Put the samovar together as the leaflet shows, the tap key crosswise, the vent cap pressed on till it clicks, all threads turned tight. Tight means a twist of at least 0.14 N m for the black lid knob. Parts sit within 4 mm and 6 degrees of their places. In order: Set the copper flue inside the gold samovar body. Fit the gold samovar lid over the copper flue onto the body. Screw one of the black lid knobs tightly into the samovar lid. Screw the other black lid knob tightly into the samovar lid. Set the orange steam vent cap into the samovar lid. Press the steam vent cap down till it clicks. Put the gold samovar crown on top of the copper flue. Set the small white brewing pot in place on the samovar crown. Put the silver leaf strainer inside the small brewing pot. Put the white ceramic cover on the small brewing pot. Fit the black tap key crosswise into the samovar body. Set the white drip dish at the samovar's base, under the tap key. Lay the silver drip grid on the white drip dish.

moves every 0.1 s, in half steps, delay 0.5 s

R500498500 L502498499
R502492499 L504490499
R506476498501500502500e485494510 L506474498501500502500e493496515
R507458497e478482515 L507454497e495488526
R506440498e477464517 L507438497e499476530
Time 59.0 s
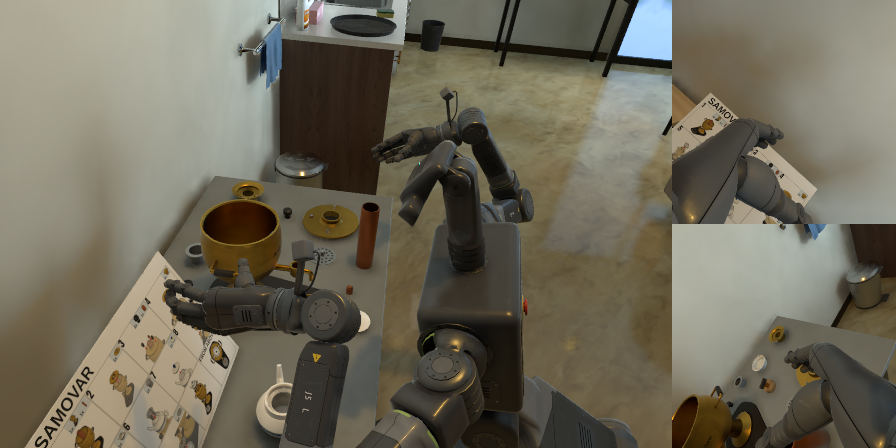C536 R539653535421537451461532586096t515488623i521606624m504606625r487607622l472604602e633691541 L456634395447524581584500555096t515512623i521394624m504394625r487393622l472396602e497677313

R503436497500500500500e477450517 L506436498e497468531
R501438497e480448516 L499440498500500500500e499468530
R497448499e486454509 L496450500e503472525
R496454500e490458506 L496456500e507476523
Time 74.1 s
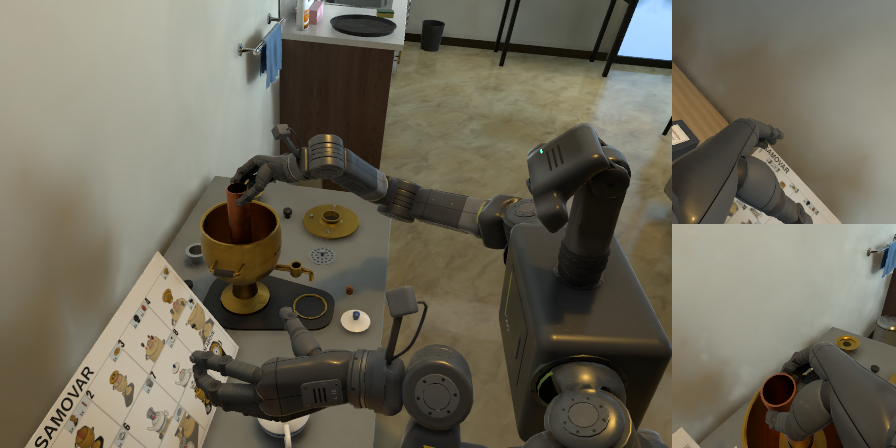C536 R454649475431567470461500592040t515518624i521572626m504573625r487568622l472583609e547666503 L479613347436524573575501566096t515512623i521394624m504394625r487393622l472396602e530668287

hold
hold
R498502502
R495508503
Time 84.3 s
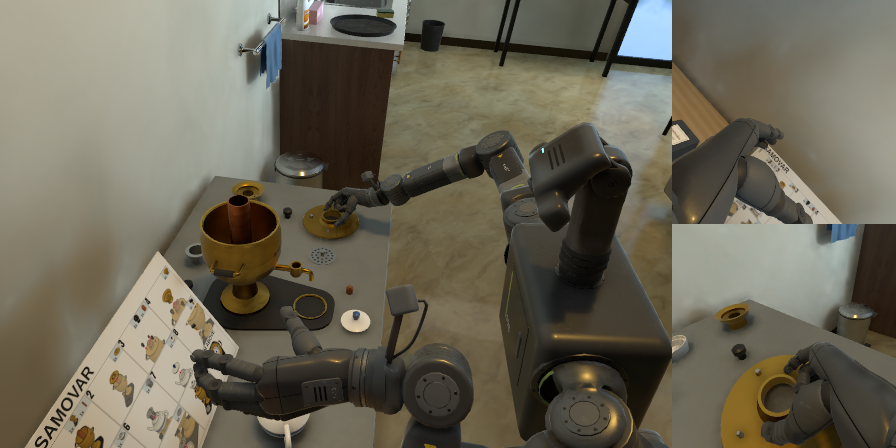C536 R507722562435571473461500592045t515506625i515588626m506543574r490540566l479539560e609645530 L479613348436524573575501566096t515512623i521394624m504394625r487393622l472396602e530668287

Rt503536491i504464490m500500497r500500497l501500497
Rt503538490i504462489m500500497r500500497l501501497
Rm500500497r500500497
Rm500500497r500500497l500500498
R502488500m500500497r500500497l500500498
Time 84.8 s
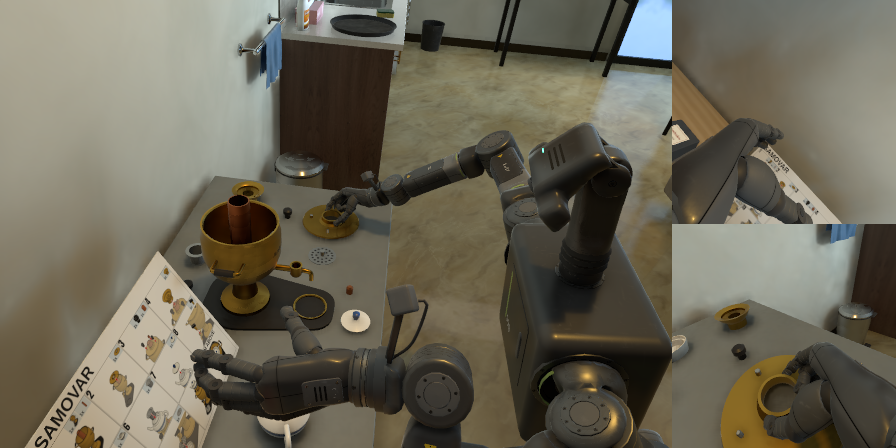C536 R507722562435571473461500592034t515512624i515580625m506544573r490540565l479539558e609645530 L479613348436524573575501566096t515512623i521394624m504394625r487393622l472396602e530668287

R502478500
R500462500m500500497r500501497l500501498
R499450496
R502438498m500500497l500501498
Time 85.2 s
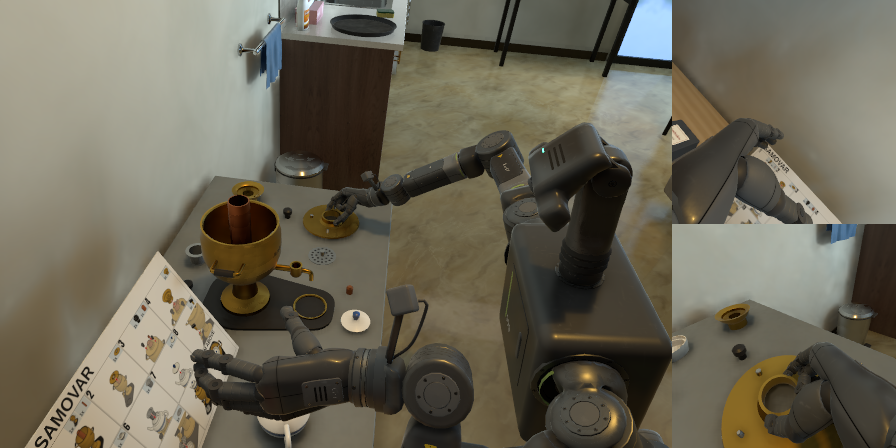C536 R507722562435571473461500592034t515513624i513579625m506544569r490540561l479540555e609645530 L479613348436524573575501566096t515512623i521394624m504394625r487393622l472396602e530668287

R502428498
R502442498m500501498r500501499l500501499
R501466496500498500500
hold
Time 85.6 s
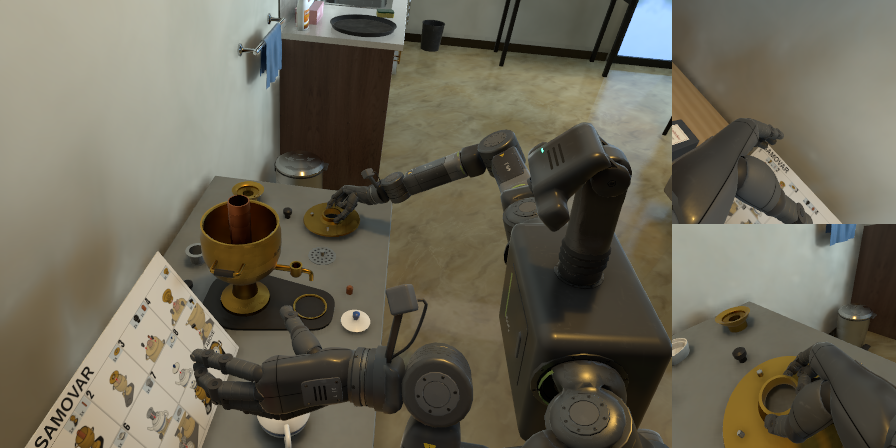C536 R507718562435571473461500592033t515513625i513579625m506544566r490540558l479540553e612644530 L479613348436524573575501566096t515512623i521394624m504394625r487393622l472396602e530668287

Rt503538489r499501499
R502496498
hold
hold
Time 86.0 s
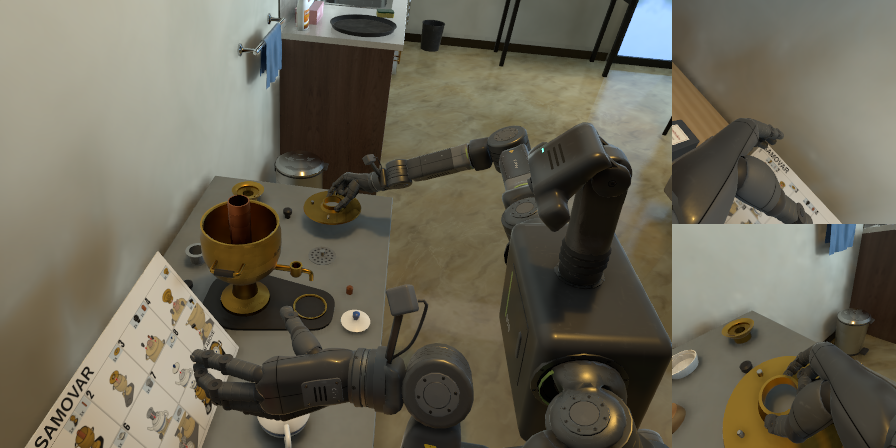C536 R507707562435571473461500592034t515513625i513579625m506544563r490541557l478541551e615641530 L479613348436524573575501566096t515512623i521394624m504394625r487393622l472396602e530669287

hold
R492470481
R480442464
R469416445
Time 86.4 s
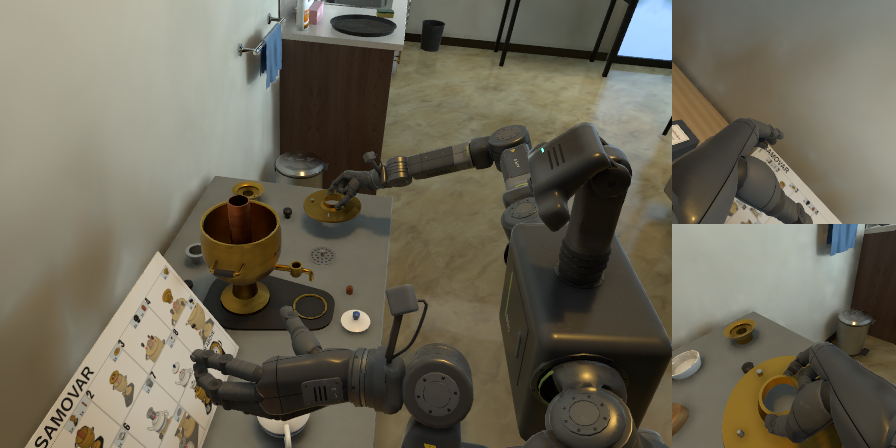C536 R507707562436571472460500592034t514514624i513580625m506545563r490542556l478542551e615641529 L479613348436524573575501566096t515512623i521394624m504394625r487393622l472396602e530668287

R466410438t503537490i507461488r500501500e508500500
R461406435500498500500e500506500
R459406433
R457408434
